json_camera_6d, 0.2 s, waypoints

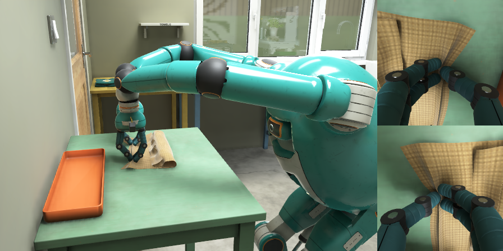R -196 53 1175, 3 95 31, 98 -9 18, 0, tips 0 -8 146, 12 5 147, -12 7 147. L -172 94 1040, 3 95 31, -98 8 -17, 0, tips 0 9 146, 12 -6 148, -12 -6 148. Base. Camera 1220, 0 -95 -30
{"right": {"position": [-0.196, 0.053, 1.175], "rotation": [-0.195, -0.300, 0.934, 0.980, -0.092, 0.176], "gripper": 0.000, "thumb": [0.000, -0.008, 0.146], "index": [0.012, 0.005, 0.147], "middle": [-0.012, 0.007, 0.147]}, "left": {"position": [-0.172, 0.094, 1.040], "rotation": [0.192, 0.300, -0.934, -0.981, 0.084, -0.175], "gripper": 0.000, "thumb": [0.000, 0.009, 0.146], "index": [0.012, -0.006, 0.148], "middle": [-0.012, -0.006, 0.148]}, "base": [0.000, 0.000, 0.000]}

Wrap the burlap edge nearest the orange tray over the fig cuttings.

{"right": {"position": [-0.194, 0.043, 1.173], "rotation": [-0.195, -0.301, 0.933, 0.980, -0.097, 0.173], "gripper": 0.000, "thumb": [0.000, 0.001, 0.142], "index": [0.012, -0.004, 0.144], "middle": [-0.012, -0.002, 0.144]}, "left": {"position": [-0.169, 0.086, 1.038], "rotation": [0.202, 0.297, -0.933, -0.979, 0.098, -0.181], "gripper": 0.000, "thumb": [0.000, -0.008, 0.138], "index": [0.012, 0.007, 0.141], "middle": [-0.012, 0.007, 0.141]}, "base": [0.000, 0.000, 0.000]}
